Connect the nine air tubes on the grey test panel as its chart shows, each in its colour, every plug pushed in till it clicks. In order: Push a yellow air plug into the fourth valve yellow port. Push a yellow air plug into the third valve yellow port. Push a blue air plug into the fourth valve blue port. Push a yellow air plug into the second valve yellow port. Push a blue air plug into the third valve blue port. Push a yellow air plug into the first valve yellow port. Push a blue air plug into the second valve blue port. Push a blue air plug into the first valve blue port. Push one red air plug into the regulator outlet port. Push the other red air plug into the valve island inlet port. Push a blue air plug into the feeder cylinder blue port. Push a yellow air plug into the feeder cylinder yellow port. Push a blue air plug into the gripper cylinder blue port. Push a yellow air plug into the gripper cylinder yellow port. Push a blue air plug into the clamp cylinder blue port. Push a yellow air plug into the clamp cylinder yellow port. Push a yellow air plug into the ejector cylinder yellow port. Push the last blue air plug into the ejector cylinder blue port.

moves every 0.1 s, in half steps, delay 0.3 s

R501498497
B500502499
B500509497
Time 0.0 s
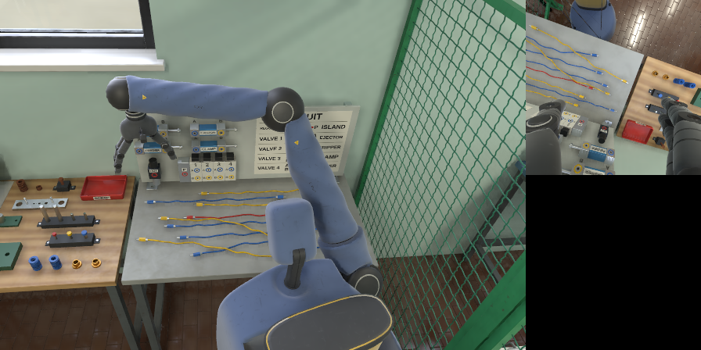C543 R414721501500600500407500464152t500408677i515590678m485590678e523649474

B499518494
B499526491
B499534489
B499542487
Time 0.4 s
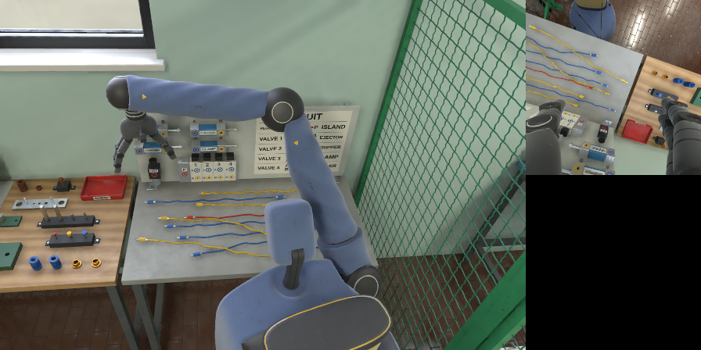C543 R413721501499600500406499465152t500408677i515590678m485590678e522649473

B499549484
B499555482
B498560481
B498563480
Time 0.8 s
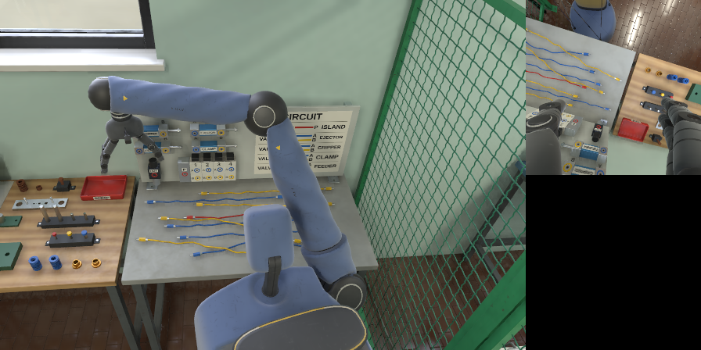C543 R402721499500600500405500468152t500408677i515590678m485590678e511649468

B499566479
B499568478
B499568478
B499567479
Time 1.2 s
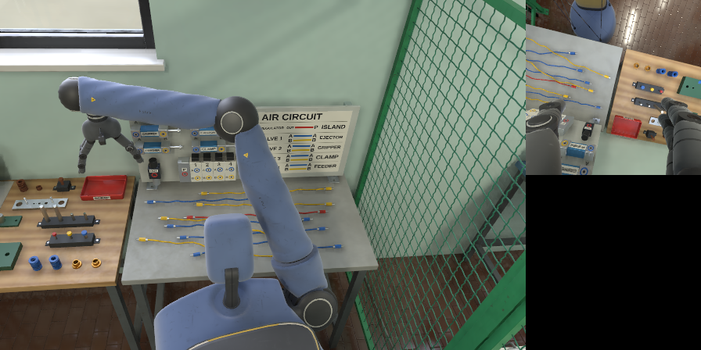C543 R384721497500600500403500474152t500408677i515590678m485590678e492649460

B498565479
B498562480
B499558481
B499552483
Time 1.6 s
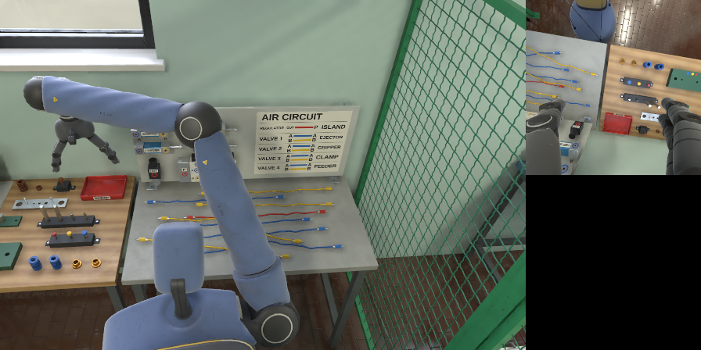C543 R364721496500600500402500481152t500408677i515590678m485590678e469649452

B499546485
B499538488
B499531490
B499523493
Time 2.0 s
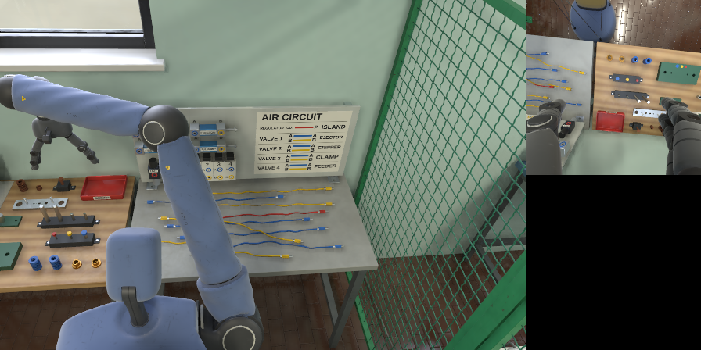C543 R348721497500600500401500486152t500408677i515590678m485590678e450649446

B500513496
hold
hold
hold
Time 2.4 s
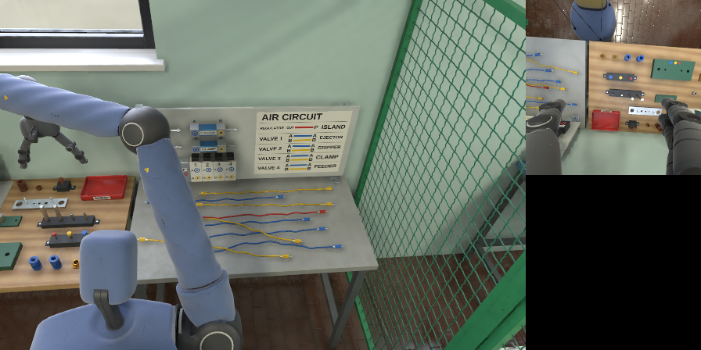C543 R340721497500600501401500489152t500408677i515590678m485590678e439648443

hold
hold
hold
hold
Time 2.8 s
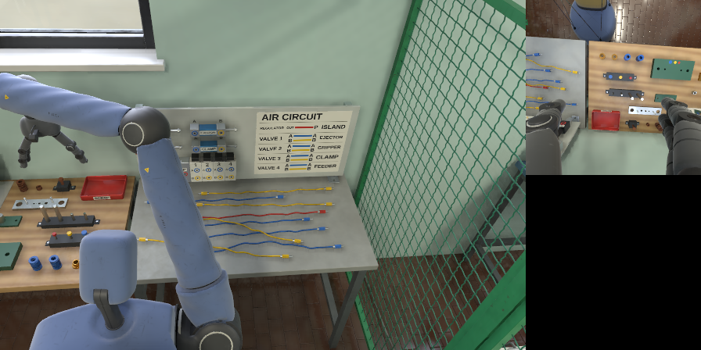C543 R340721497500600500401500489152t500408677i515590678m485590678e438649443

hold
hold
hold
hold
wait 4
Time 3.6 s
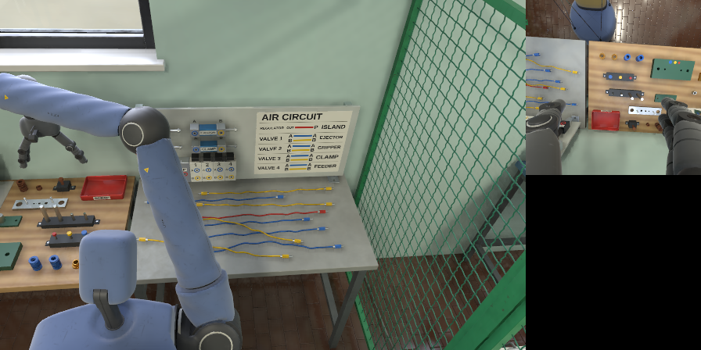C543 R340721497500600500401500489152t500408677i515590678m485590678e438649443

hold
R501500497t500501500i500499500m500499500
R506506500t500509500i500491500m500491500
R513514501t500512500i500488500m500488500e519498509
R520522502t500511499i500489499m500489499e530494509
R523526503t500508499i500490499m500490499e535496511
R520524502t500506500i500489500m500489500e529498512
R514518503t500506500i500488500m500488500e521498509
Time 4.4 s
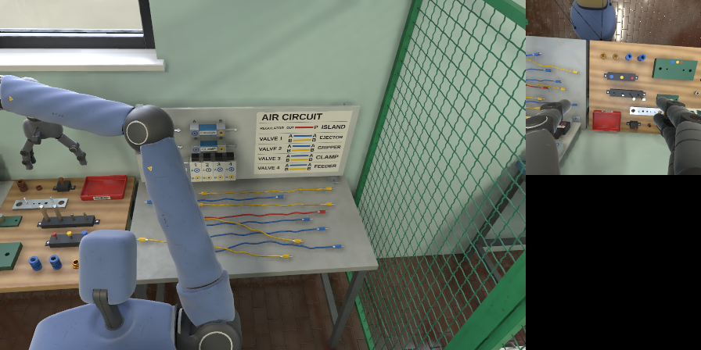C543 R342724498500600500401500489138t500419677i515579679m485579679e440648444

R506508500t500506500i500488500m500488500
R501500497t500507500i500488500m500488500
Rt500508500i500488500m500488500
Rt500509500i500488500m500488500
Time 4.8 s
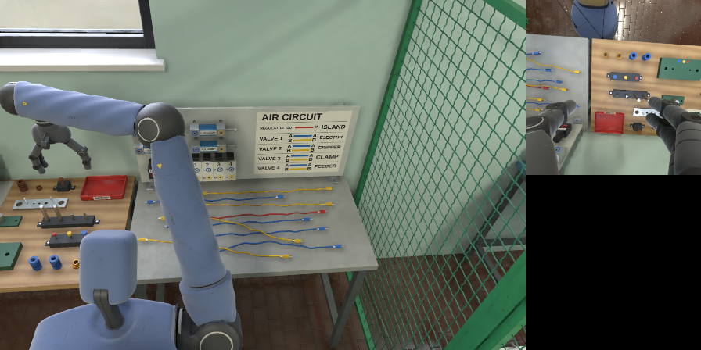C543 R346729499500600500401500489116t500427677i515566678m485566678e447647445

Rt500509500i500488497m500488497
Rt500509500i500488492m500488492
R498496496t500509500i500487486m500487486
Rt500510500i500488486m500488486
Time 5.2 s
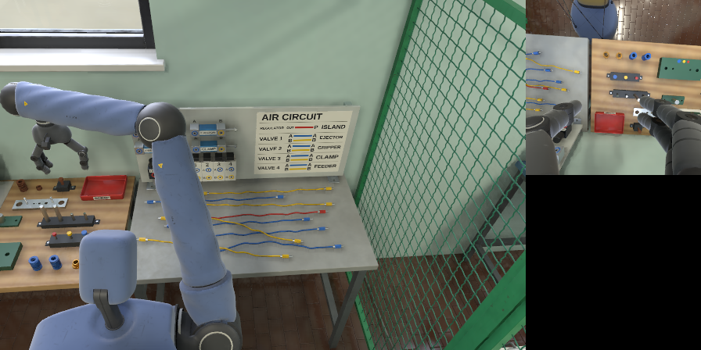C543 R346729499500600501401500489091t500437677i515551678m485551678e448647446

Rt500510496i500489490m500489490
Rt500512490i500490495m500490495
Rt500512486i500491499m500491499
Rt500513486i500495500m500495500
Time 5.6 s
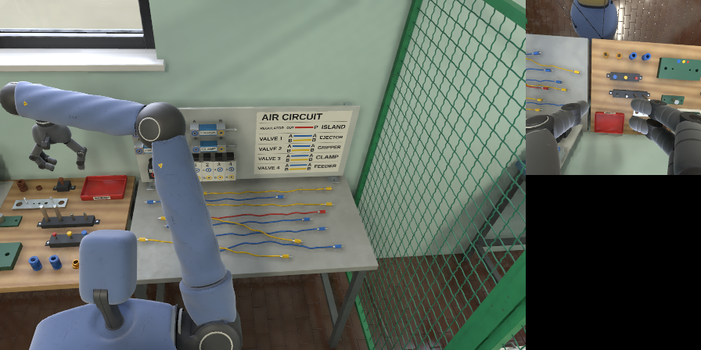C543 R346729499500600501401500489063t500449677i515534663m485534663e447647446

R498498496t500510491i500495500m500495500
Rt500507496
Rt500505499
Rt500505500
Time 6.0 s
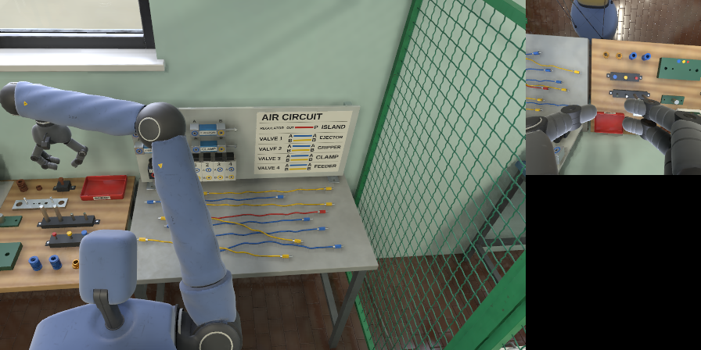C543 R346729499500600501401500489037t500465661i515525660m485525660e447647446

R499494498
R499486498t500505499i500498499m500498499e496490502
R500480496t500502500i500499500m500499500e497482503
R500474496t500503499i500498499m500498499e498478505
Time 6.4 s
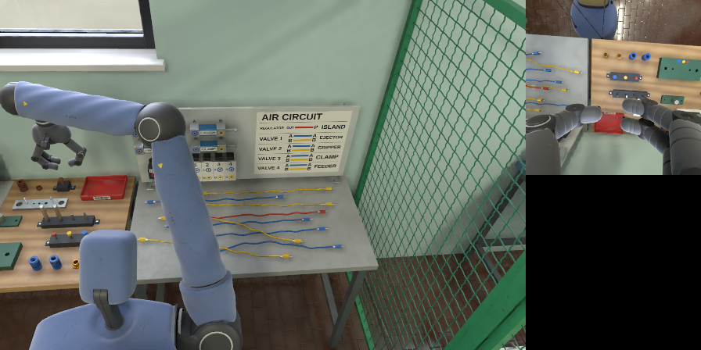C543 R346729499500600500401500489027t500472658i515522660m485522660e447647446

R499470498t500507497i500495498m500495498e497474503
R499462498t500501501i500501501m500501501e496466502
R498458496e494464502
R498452496e493462499
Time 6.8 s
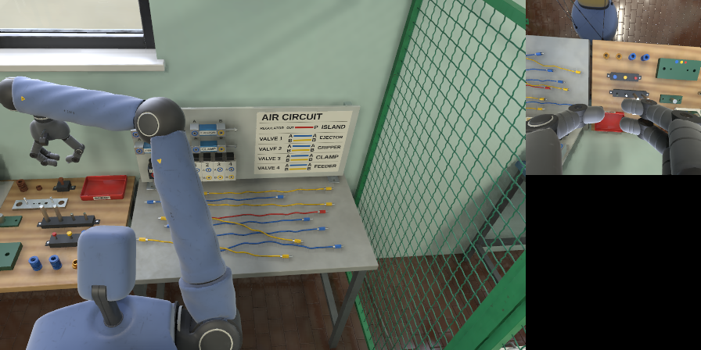C543 R346724499500600501401500489021t500476658i515520659m485520659e447643445

R499452498e492462497
R499454498e493462499
R499460498e497464503
R499458498e497462503
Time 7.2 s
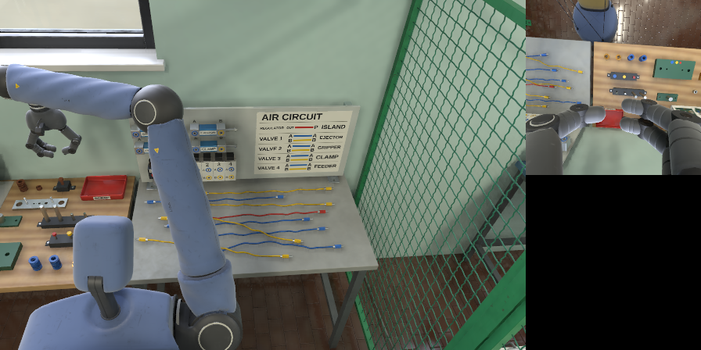C543 R346714499500600501401500489022t500477659i515521660m485521660e447634445

R498458496e497462503
R498458496e497462503
R498458496e497462503
R498456496e496462502
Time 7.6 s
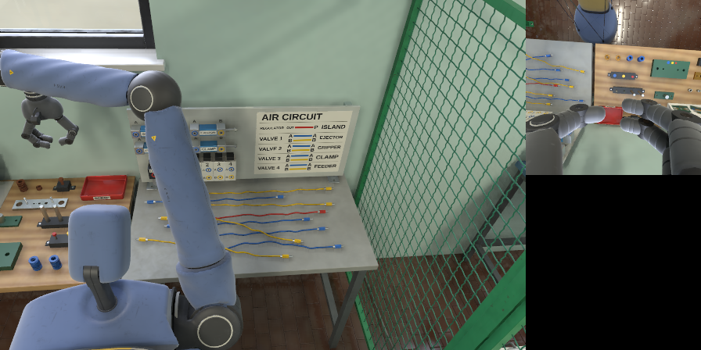C543 R346705499500600501401500489022t500477659i515521660m485521660e447625444

R501458497e497464503
R501460497e498466505
R499462498e495466504
R498462496e494464502
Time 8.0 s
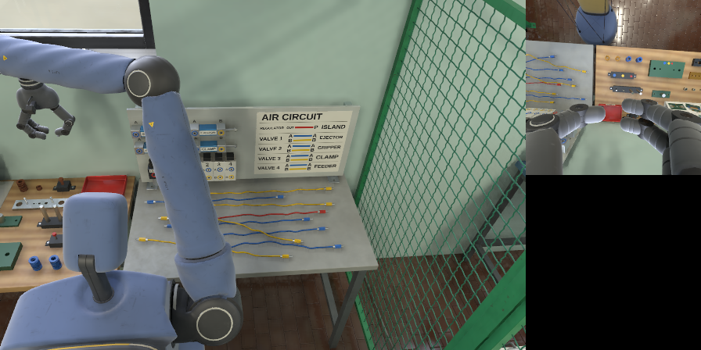C543 R346696499500600501401500489022t500477659i515521660m485521660e447616444

R498460496e497464503
R498460496e497464503
R499460498e497464503
R499456498e494462502
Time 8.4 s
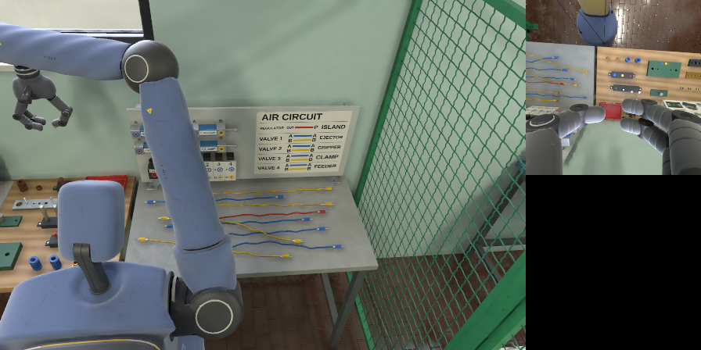C543 R346687499500600500401500489022t500477659i515521660m485521660e447608444

R498456496e497462503
R498456496e496462502
R501458497e496464502
R501460497e496464502
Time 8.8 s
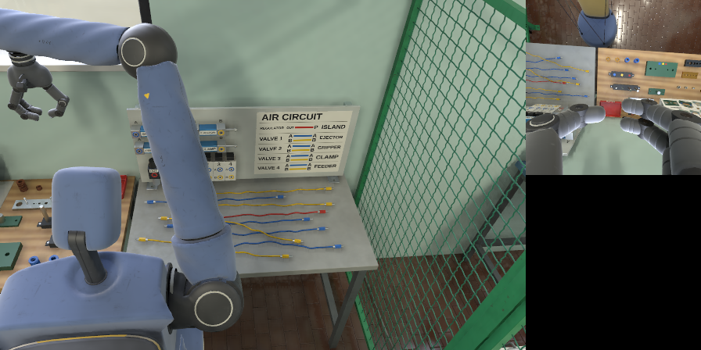C543 R346678499500600500401500489022t500477659i515521660m485521660e447599444

R498460496e495464504
R498460496e496464506
R498460496e496464506
R498458496e494462502
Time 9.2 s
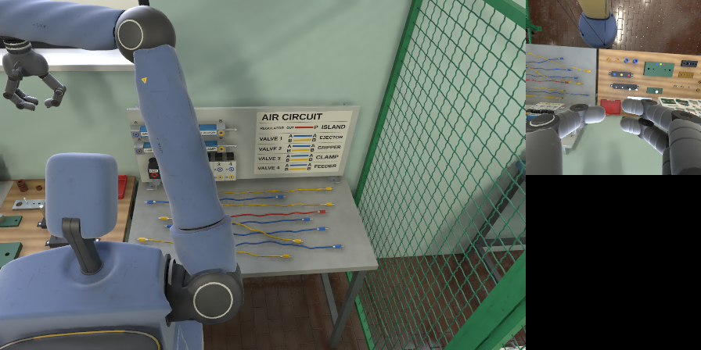C543 R346669499500600500401500489022t500477659i515521660m485521660e447590444

R499456498e496462500
R498458496e497464503
R498460496e495464504
R499460498e495464504
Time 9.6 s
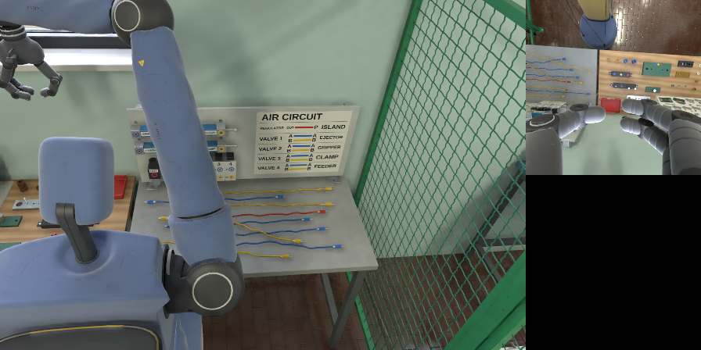C543 R346661499500600500401500489022t500477659i515521660m485521660e447581444

R501460497e497464503
R500460496e497464503
R498458496e494464502
R498458496e494464502
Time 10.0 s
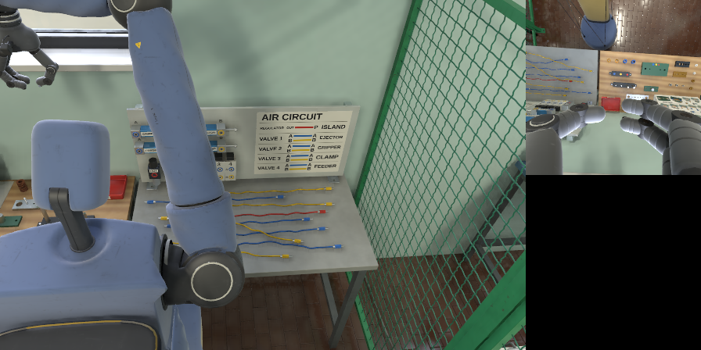C543 R346652499500600501401500489022t500477659i515521660m485521660e447572444

R498460496e495464504
R498460496e495464504
R498458496e496464502
R498460496e497464503
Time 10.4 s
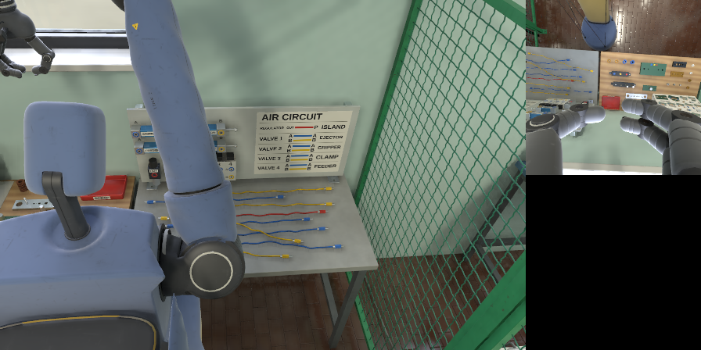C543 R346643499500600501401500489022t500477659i515521660m485521660e447563444

R500462496e499464507
R501466497e500466511
R499474498e499472509
R499480498e496482506
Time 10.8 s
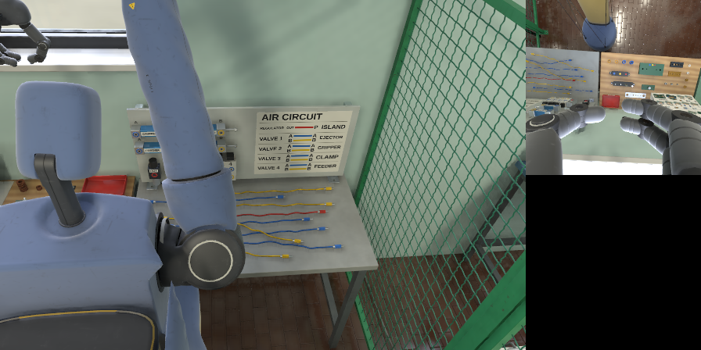C543 R346634499500600501401500489022t500477659i515521660m485521660e447554444

R498486496e495490504
R498490496
hold
hold
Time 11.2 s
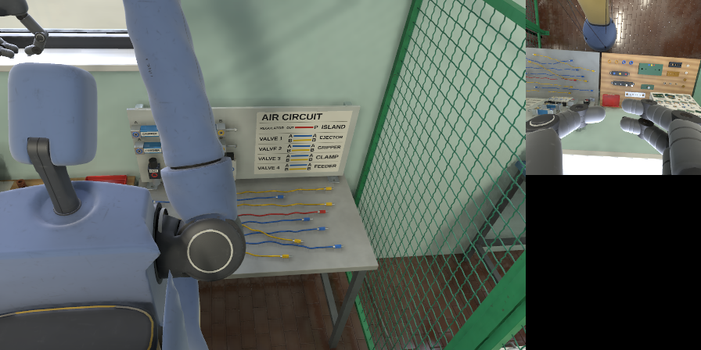C543 R346629499500600500401500489022t500477659i515521660m485521660e447548446

hold
R498496496
R498486496e494490502
R498470496e495472504
R500454496e496460502
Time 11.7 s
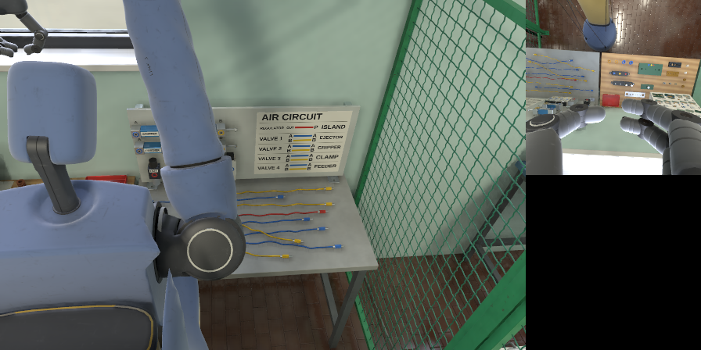C543 R346629499500600501401500489022t500477659i515521660m485521660e448547445

R500448496e493458499
R498450496e490462498
R498456496e492464501
R498464496e496466506
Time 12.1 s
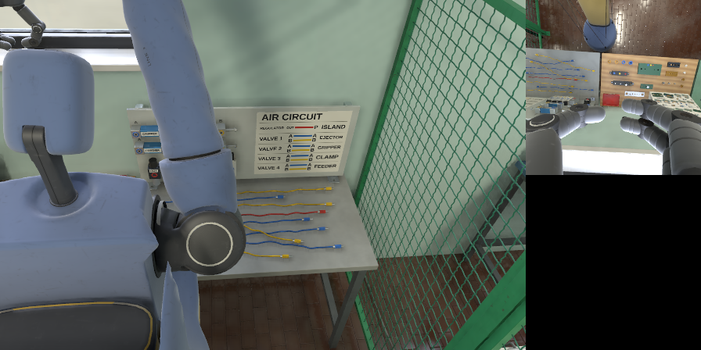C543 R346623499500600501401500489022t500477659i515521660m485521660e447541445

R498478496e501474513
hold
hold
hold
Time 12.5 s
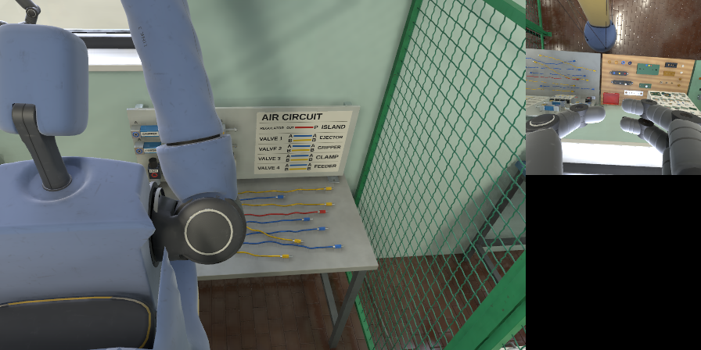C543 R346613499500600501401500489022t500477659i515521660m485521660e447532445

hold
hold
R507514501500496500500e508500503
R518532506500492500500e521498509
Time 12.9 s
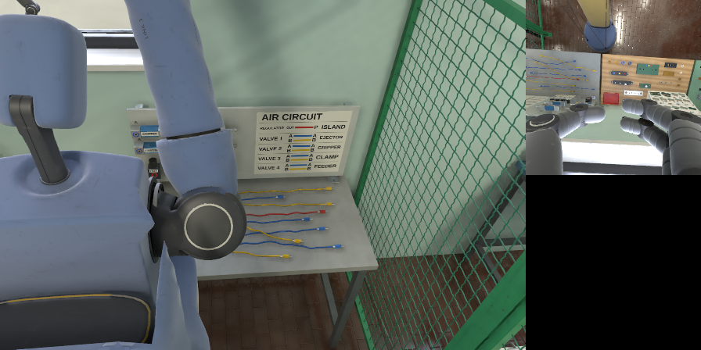C543 R346613499500600500401500489022t500477659i515521660m485521660e448530446

R530552509502488499500e538508528
R540570514503484501500e552518546
R546580518501482502500e558528556
R550584516501480502500e557536565
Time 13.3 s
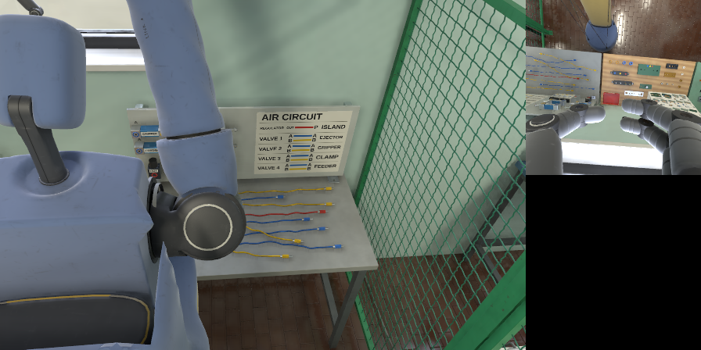C543 R348616500500600500401500486022t500477659i515521660m485521660e450530446

R549586514503480501500
R547586515503480501500
R545586514503480501500
R545586514503480501500e538532540
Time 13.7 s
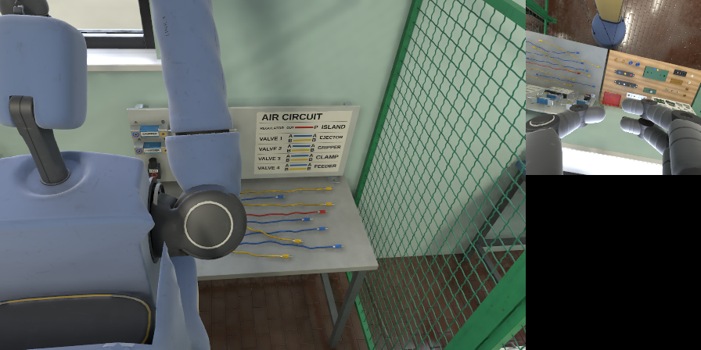C543 R358634504499600501404500472022t500477659i515521660m485521660e462535458

R546586516502480499500e535530537
R546586518503480501500e536534539
R546588518501480502500e538536538
R548588517501480502500e535540537
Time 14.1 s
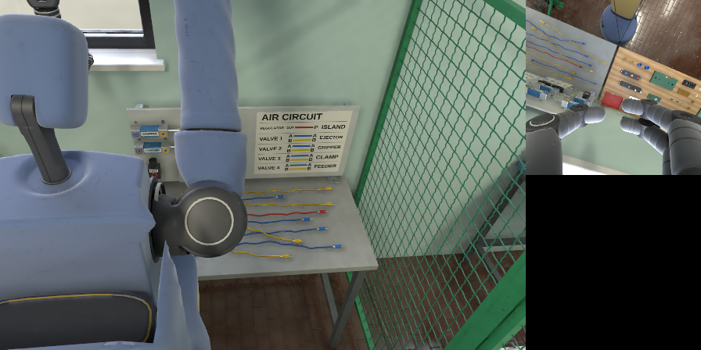C543 R369654509498600503409500458022t500477659i515521660m485521660e473542468

R548586517503480501500e532540536
R546586516503480501500e532540534
R546588516503478501500e530542535
R548586517503480501500e530544535
